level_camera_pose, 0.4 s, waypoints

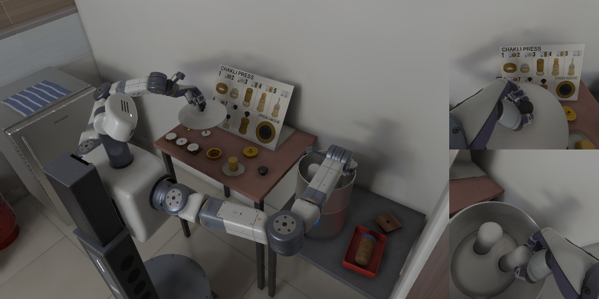R 346 929 882, -1 100 0, 56 0 83, 26, tips 14 19 124, 15 76 126, 7 44 66, -9 40 59, -21 40 54. L -169 778 1215, 51 84 -19, -35 0 -94, 24, tips 15 -26 125, 22 -66 125, 4 -65 126, -12 -57 120, -28 -62 110. Base. Camera 1210, -6 65 76, 100 8 0
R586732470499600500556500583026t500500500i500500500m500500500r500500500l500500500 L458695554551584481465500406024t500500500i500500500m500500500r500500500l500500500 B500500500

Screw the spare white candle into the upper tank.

R586732470499600500598501519012t503517497i502481496m500501496r499502497l500502497 L458694554551584481465500406009t503475492i498517494m501507497r500499501
